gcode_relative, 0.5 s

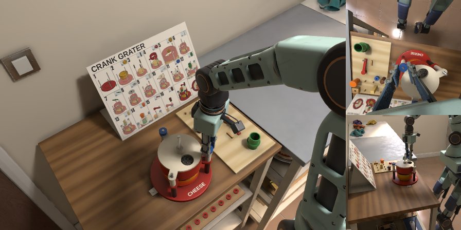R 390 -71 160, -1 1 -100, -42 91 1, 24. Base. Camera 48 268 889, 54 -35 -77, -59 -81 -5

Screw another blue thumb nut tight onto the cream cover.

G91 G1 X0.8 Y0.3 Z0.5 A0.0 B0.1 C33.7 S38.9
